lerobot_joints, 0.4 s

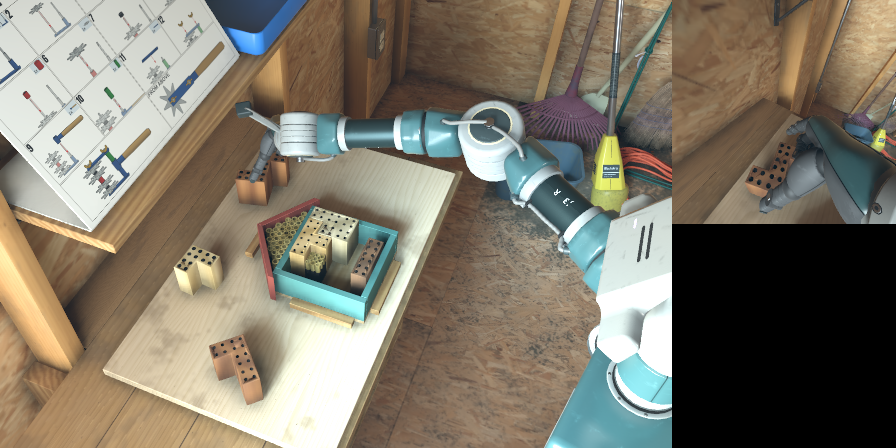R joints 96 27 -116 51 -116 54 -65, 815 -266 119, 44 20 -87, 42 -91 0, 72, tips 15 -12 123, 16 105 124, 6 44 74, -10 40 66, -21 39 60. Torso joints 668. Base. Camera 116 481 1077, 38 -54 -75, -82 -57 -1
{"j1.pos": 96.2, "j2.pos": 27.1, "j3.pos": -115.5, "j4.pos": 50.8, "j5.pos": -116.0, "j6.pos": 54.0, "j7.pos": -64.6, "grip.pos": 75, "thumb_x.pos": 15.1, "thumb_y.pos": -12.3, "thumb_z.pos": 122.9, "index_x.pos": 15.7, "index_y.pos": 105.3, "index_z.pos": 123.8, "middle_x.pos": 6.4, "middle_y.pos": 43.8, "middle_z.pos": 74.3, "ring_x.pos": -9.8, "ring_y.pos": 40.1, "ring_z.pos": 66.1, "little_x.pos": -21.5, "little_y.pos": 39.1, "little_z.pos": 59.8, "t1.pos": 668.4, "forward.pos": 0.0, "left.pos": 0.0, "turn_left.pos": 0.0}

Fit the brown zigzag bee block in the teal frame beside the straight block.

{"j1.pos": 93.2, "j2.pos": 26.1, "j3.pos": -115.7, "j4.pos": 48.4, "j5.pos": -116.9, "j6.pos": 51.3, "j7.pos": -64.1, "grip.pos": 75, "thumb_x.pos": 15.1, "thumb_y.pos": -12.5, "thumb_z.pos": 123.3, "index_x.pos": 15.8, "index_y.pos": 105.4, "index_z.pos": 123.7, "middle_x.pos": 6.4, "middle_y.pos": 43.8, "middle_z.pos": 74.1, "ring_x.pos": -9.8, "ring_y.pos": 40.6, "ring_z.pos": 65.6, "little_x.pos": -20.8, "little_y.pos": 39.1, "little_z.pos": 59.3, "t1.pos": 668.4, "forward.pos": 0.0, "left.pos": 0.0, "turn_left.pos": 0.0}
